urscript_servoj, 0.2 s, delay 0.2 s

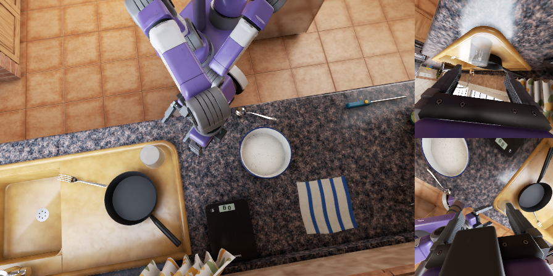R joints 27 1 3 81 -18 90 -25, 330 -437 341, 0 0 -100, 0 -100 0, 94. L joints -45 63 31 93 -36 5 -4, 190 -441 151, -12 -79 -60, 99 -11 -5, 94. Torso joints 259. Camera 438 -582 1047, -15 19 -97, 81 59 -1
servoj([0.4770, 0.0123, 0.0597, 1.4103, -0.3201, 1.5713, -0.4414]) # right
rq_move(0) # right
servoj([-0.7867, 1.1027, 0.5366, 1.6181, -0.6263, 0.0843, -0.0709]) # left
rq_move(0) # left
set_torso([0.259])

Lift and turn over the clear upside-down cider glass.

servoj([0.4753, 0.0119, 0.0613, 1.4112, -0.3209, 1.5723, -0.4382]) # right
servoj([-0.8196, 1.3183, 0.6042, 1.4092, -0.7020, 0.1001, -0.1818]) # left
